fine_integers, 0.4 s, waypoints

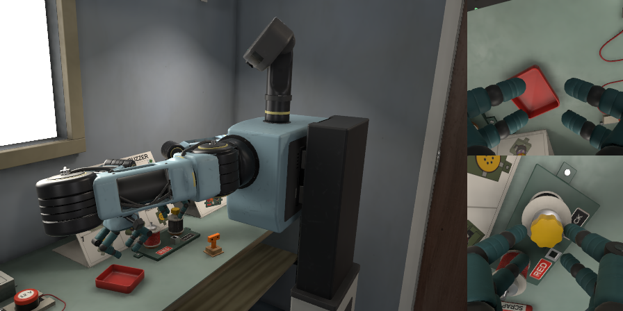R 479 -98 100, 0 0 -100, -87 -50 0, 36, tips 18 -26 131, 19 27 131, -19 25 131, -19 -26 131. L 351 242 131, 0 0 -100, 23 97 0, 32, tips 19 24 109, 19 -24 109, -19 -24 110, -19 24 109. Base. Camera -341 834 622, 51 -82 -24, -85 -53 3
47859,-9845,10024,27205,-15705,79,3642,1812,-2589,13119,1857,2673,13143,-1857,2508,13071,-1857,-2617,13114,35123,24203,13149,3626,31195,75,3199,1852,2396,10929,1857,-2424,10912,-1857,-2440,10959,-1857,2428,10920,0,0,0

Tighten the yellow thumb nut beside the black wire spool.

46710,-11547,10090,31343,1159,-37,3617,1815,-2668,13103,1857,2648,13141,-1857,2464,13088,-1857,-2622,13109,35120,24209,13151,3625,31192,93,3181,1851,2391,10935,1857,-2449,10923,-1857,-2432,10969,-1857,2453,10932,-3,15,-1
